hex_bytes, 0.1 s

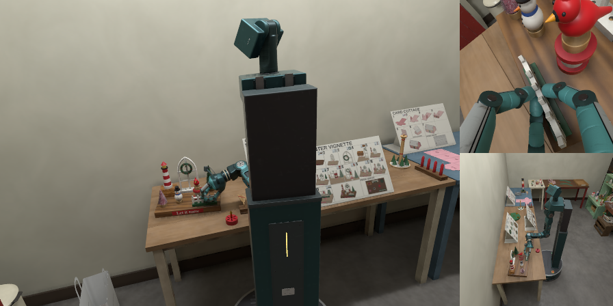R -199 702 1225, -68 73 7, 64 54 55, 8, tips 0 -11 151, 15 9 153, -7 4 151. Base. Camera 783, -4 36 93, 100 10 0

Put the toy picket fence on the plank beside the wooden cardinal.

800800800800800800D6F80079B7FF8518297FD78B84E807800800800
